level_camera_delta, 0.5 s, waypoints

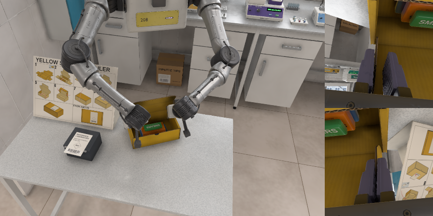R -108 805 766, -20 76 62, -93 4 -36, 2. L 74 804 820, -17 76 62, -98 -5 -21, 16. Base. Camera 1758, 2 69 73, 100 -2 0

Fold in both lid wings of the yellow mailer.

R501501500500500500498 L521454486524462511512 B500500500
